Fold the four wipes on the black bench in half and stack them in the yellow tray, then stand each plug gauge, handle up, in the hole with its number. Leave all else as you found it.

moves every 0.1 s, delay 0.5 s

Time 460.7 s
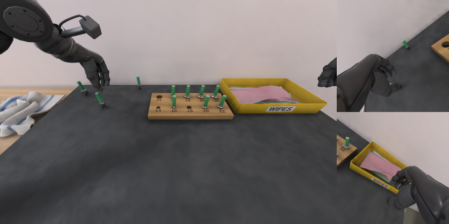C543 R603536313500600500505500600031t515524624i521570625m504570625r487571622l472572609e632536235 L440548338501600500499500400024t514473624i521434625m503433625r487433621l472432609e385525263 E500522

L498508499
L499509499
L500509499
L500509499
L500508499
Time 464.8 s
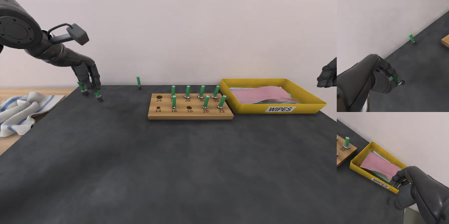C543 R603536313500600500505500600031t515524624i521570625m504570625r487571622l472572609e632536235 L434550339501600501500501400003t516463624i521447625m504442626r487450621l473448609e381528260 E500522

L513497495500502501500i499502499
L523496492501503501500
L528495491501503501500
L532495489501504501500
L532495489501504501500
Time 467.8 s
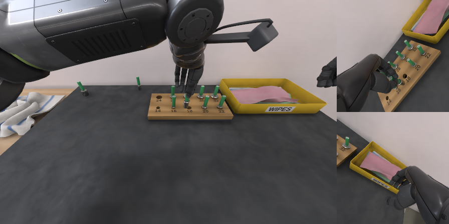C543 R603536312500600500505500600031t515524624i521570625m504570625r487571622l472572609e631536235 L517547327497600504466503406002t515462624i521449625m503442626r487451621l473449609e433513283 E500522

L500501500501500500500
hold
hold
hold
L498498499
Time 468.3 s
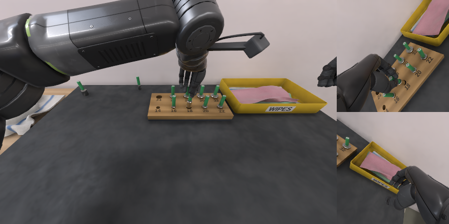C543 R603535312500600500505500600031t515524624i521570625m504570625r487571622l472572609e631536235 L519551330497600504466503406002t515462624i521449625m504442626r487451621l473449609e436515284 E500522

L498499498501500499500
L498499498502500498500
L498500497502500498500
hold
hold
hold
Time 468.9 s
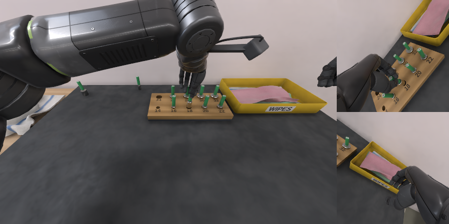C543 R603536312500600500505500600031t515524624i521570625m504570625r487571622l472572609e631536235 L519551330497600505466504406002t515462624i521449625m504442626r487451621l473449609e436515284 E500522

L500498499500500499500
hold
L500499499
Lt499491497i500500499m501509495
L499500499
L499500499
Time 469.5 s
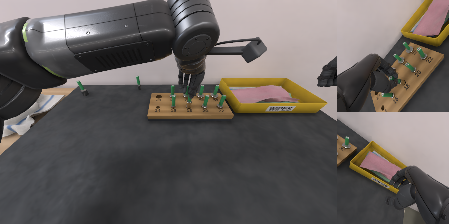C543 R603536312500600500505500600031t515524624i521570625m504570625r487571622l472572609e631536235 L519551330499600507466506406002t515462624i521449625m504442626r487451621l473449609e434515284 E500522

L499501499
L499502499
L499502499
L499503499
hold
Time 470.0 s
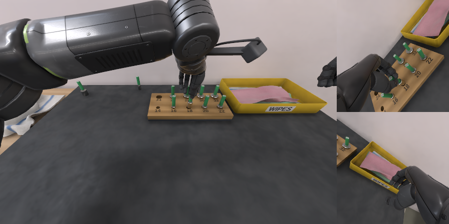C543 R603536312500600500505500600031t515524624i521570625m504570625r487571622l472572609e631536235 L520552330500600507466506406002t515462624i521448624m504442626r487451621l473449609e434516284 E500522

hold
hold
L499500499
L499498499
L499497499
L499496499
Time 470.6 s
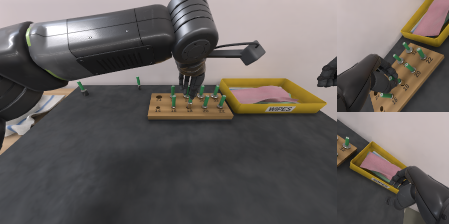C543 R603536313500600500505500600031t515524624i521570625m504570625r487571622l472572609e631536235 L520553330500600507466507406002t515462624i521448624m504442625r487451621l473449609e434516285 E500522

hold
L499496498
hold
L499498499
hold
hold
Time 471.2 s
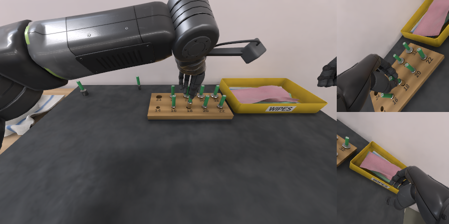C543 R603536312500600500505500600031t515524624i521570625m504570625r487571622l472572609e631536235 L519552330500600507466506406002t515462624i521448624m504442625r487451621l473449609e434516284 E500522

hold
hold
L498499499
L498500499
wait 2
Lt500491497i500501501m500508497
hold
Li500501500m501510496
hold
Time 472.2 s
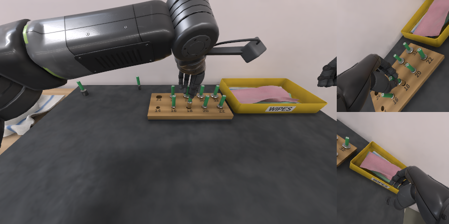C543 R603536312500600500505500600031t515524624i521570625m504570625r487571622l472572609e631536235 L519552330500600507466506406002t515462624i521448624m504442625r487451621l473449609e434516284 E500522

L498499498
L498500498
L498501498
L499502499
L499502499
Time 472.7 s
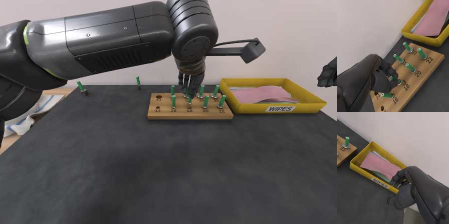C543 R603536312500600500505500600031t515524624i521570625m504570625r487571622l472572609e631536235 L519552330500600507466506406002t516462624i521448625m504442626r487451621l473449609e434516285 E500522

L499502499
hold
hold
hold
L499499499
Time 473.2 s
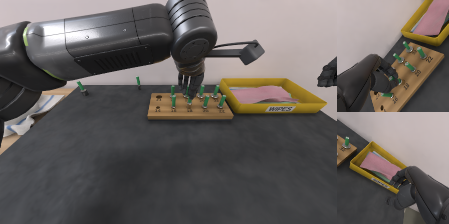C543 R603536312500600500505500600031t515524624i521570625m504570625r487571622l472572609e631536235 L519553330500600507466506406002t516462624i521448625m504442626r487451621l473449609e433516285 E500522

L499500499
L499502499
L499503499
L499504499
L499503499
L499503499
hold
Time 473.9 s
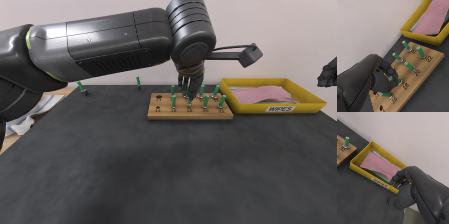C543 R603536312500600500505500600031t515524624i521570625m504570625r487571622l472572609e631536235 L519554330500600507466506406002t516462624i521448625m504442626r487451621l473449609e433517285 E500522

L499501499
hold
hold
hold
Lt499493498m500507497
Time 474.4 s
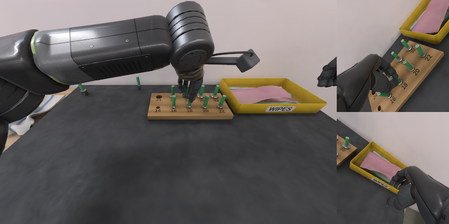C543 R603536312500600500505500600031t515524624i521570625m504570625r487571622l472572609e631536235 L519556330500600507466506406002t516462624i521448625m504442626r487451621l473449609e433518285 E500522

Lt500498499m500502499
Lt500501500i500499500m500499500r500499500
Lt500501500i500498500r500498500l500498500
Lt500502500i500497500m500498500r500497500l500497500
Lt500502500i500497500m500498499r500497500l500497500
Lt500505500i500492500m500495499r500493500l500494500
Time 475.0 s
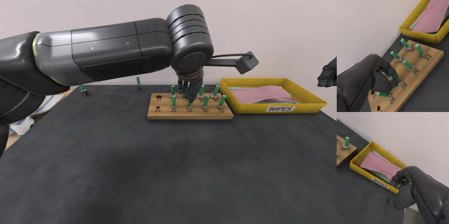C543 R603536312500600500505500600031t515524624i521570625m504570625r487571622l472572609e631536235 L519556330500600507466506406002t516463624i521448625m504442626r487451621l473449609e433518285 E500522

Lt500508500i500489500m500493499r500487500l499487500
Lm500495500l498488501
Li500495501m500498500r500492500l500491500
hold
L499497499l501498500
